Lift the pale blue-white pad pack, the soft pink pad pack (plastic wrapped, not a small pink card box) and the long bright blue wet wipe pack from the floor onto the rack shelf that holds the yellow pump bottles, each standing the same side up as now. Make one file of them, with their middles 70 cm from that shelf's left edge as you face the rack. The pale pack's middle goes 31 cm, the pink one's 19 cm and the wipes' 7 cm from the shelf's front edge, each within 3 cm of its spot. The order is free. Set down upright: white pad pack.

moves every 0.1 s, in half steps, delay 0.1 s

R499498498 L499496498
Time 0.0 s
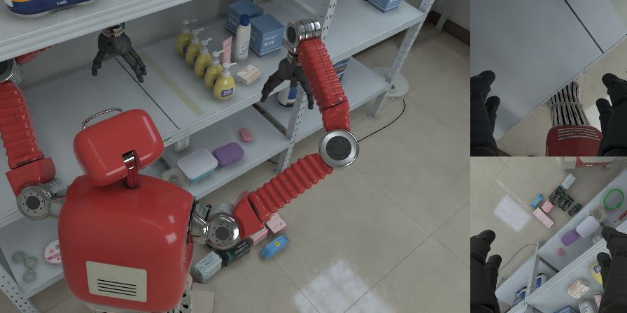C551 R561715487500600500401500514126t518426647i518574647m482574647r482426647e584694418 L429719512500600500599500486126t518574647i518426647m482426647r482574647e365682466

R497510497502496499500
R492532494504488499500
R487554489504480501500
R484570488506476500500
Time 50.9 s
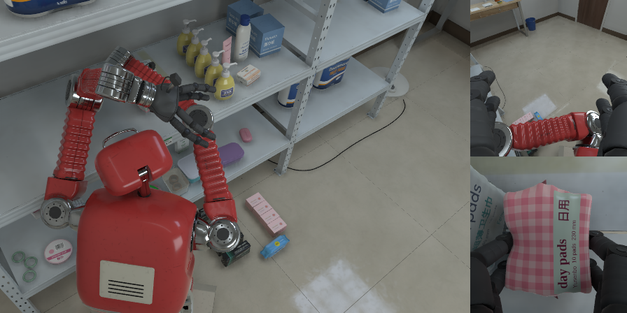C551 R444771540527592529563506423058t518462647i518535647m482535647r482461646e494737477 L500685434590543506501511401126t518574647i518426647m482426647r482574647e410714479

Rt500505499i500492499m500492499r500506500
Rt500501500i500497500m500498500r500501501
Rt500489501i500511501m500512501r500490501
R500500500t500479500i500524500m500525500r500480500
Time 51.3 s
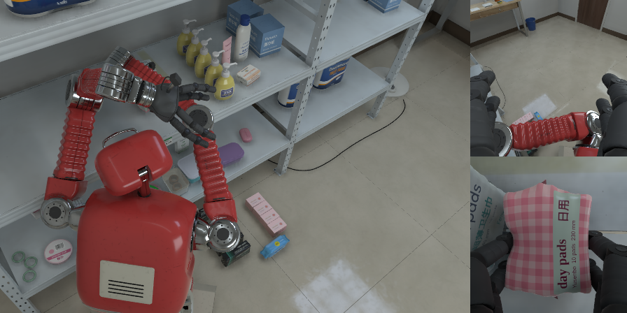C551 R444771540527592529563506423058t518461647i518535647m482534647r482461646e494737477 L500685434590543506501511401126t518574647i518426647m482426647r482574647e410714479

Rt500480500i500524499m500524499r500480500
Rt500486499i500518498m500518498r500485499
Rt500495500i500507499m500508499r500494500
Rt500499500m500502500r500498500
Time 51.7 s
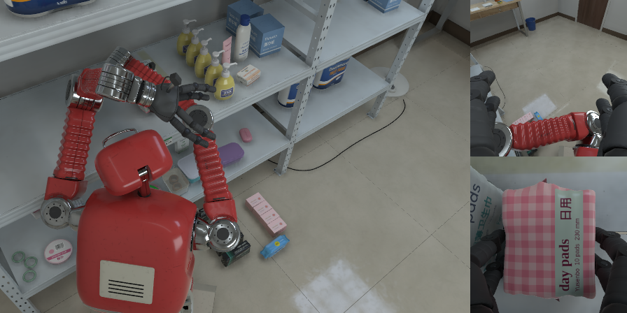C551 R444772540527592529564506423106t518438647i518560647m482560647r482439647e493738477 L500685434590543506501511401126t518574647i518426647m482426647r482574647e410714479

hold
hold
Rr500501500
R501482496
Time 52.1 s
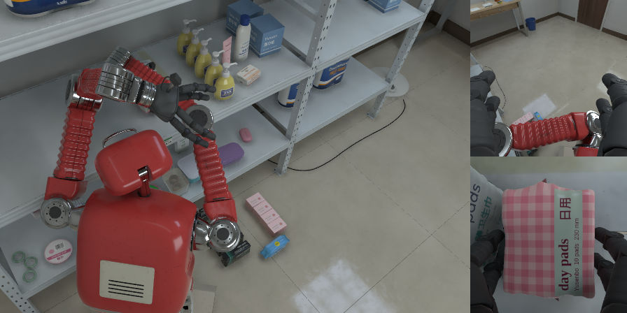C551 R444772540527592529564506423109t518437647i518562647m482562647r482437647e493738477 L500685434590543506501511401126t518574647i518426647m482426647r482574647e410714479

R500460492
R506438486503496503500
R517428480506494507500
R541422476510490512500
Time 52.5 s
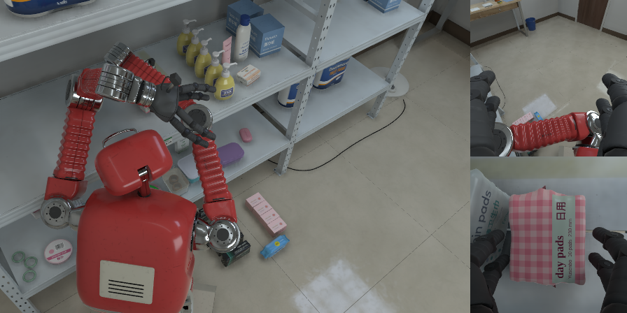C551 R444765539526592530564507424109t518437647i518562647m482562647r482438647e493734475 L500685434590543506501511401126t518574647i518426647m482426647r482574647e410714479

R558422469513486515500
R577428463516484518500
R587446461516484520500
R597462460514484521500
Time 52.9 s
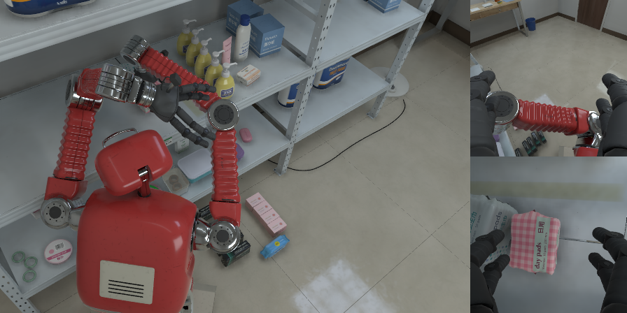C551 R456750533513591540570521431109t518437647i518562647m482562647r482438647e515726474 L500685434590543506501511401126t518574647i518426647m482426647r482574647e410714479

R603476460512484520500
R601492461511486518500
R602506463511488516500
R602518463508492512500
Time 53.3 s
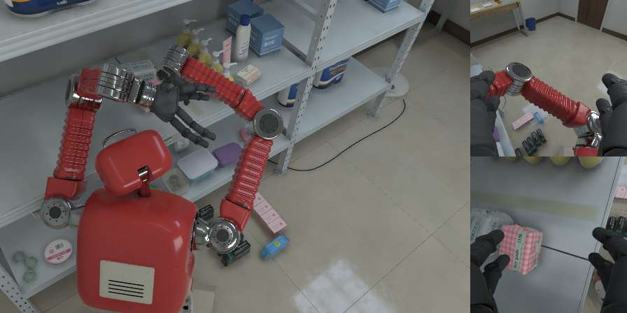C551 R476744525495586551573538443109t518437647i518562647m482562647r482438647e548729469 L500685434590543506501511401126t518574647i518426647m482426647r482574647e410714479

R600530463505494509500
R594544465502496506500
R591554468t500501500
R583562470498500499500t500504500i500496500m500496500r500503500e576548445
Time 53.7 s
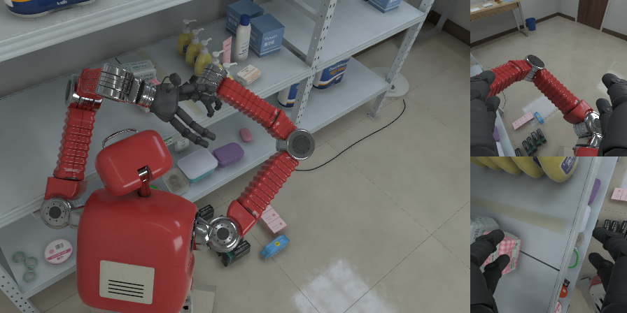C551 R497751518486583555572546449109t518437647i518562647m482562647r482438647e572741459 L500685434590543506501511401126t518574647i518426647m482426647r482574647e410714479

R577568472495502495500t500507500i500493500m500493500r500507500
R571576471494504493500t500510500i500490500m500490500r500510500
R566582475493506491500t500509500i500489500m500489500r500511500
R560584479493508490500t500507500i500489500m500489500r500511500
